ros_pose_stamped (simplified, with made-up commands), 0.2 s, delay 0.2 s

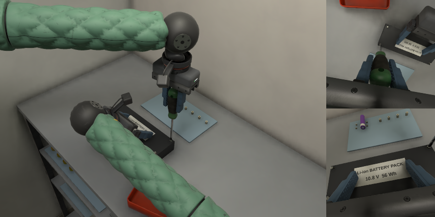R 826 -87 56, 61 -44 -65, -59 -81 0, 100. L 789 -198 194, 0 0 -100, 46 89 0, 32. Base. Camera 208 -237 698, 74 8 -67, 14 -99 4
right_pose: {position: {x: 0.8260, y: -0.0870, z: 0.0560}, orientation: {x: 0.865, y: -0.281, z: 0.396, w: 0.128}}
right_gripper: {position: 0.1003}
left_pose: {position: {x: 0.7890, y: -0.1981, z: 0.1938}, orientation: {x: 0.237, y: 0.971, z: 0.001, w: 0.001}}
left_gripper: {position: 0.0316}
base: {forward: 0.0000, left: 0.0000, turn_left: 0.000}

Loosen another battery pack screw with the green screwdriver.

right_pose: {position: {x: 0.8265, y: -0.0874, z: 0.0514}, orientation: {x: 0.866, y: -0.281, z: 0.393, w: 0.127}}
left_pose: {position: {x: 0.7889, y: -0.2022, z: 0.1901}, orientation: {x: -0.224, y: 0.975, z: -0.001, w: 0.000}}
left_gripper: {position: 0.0002}
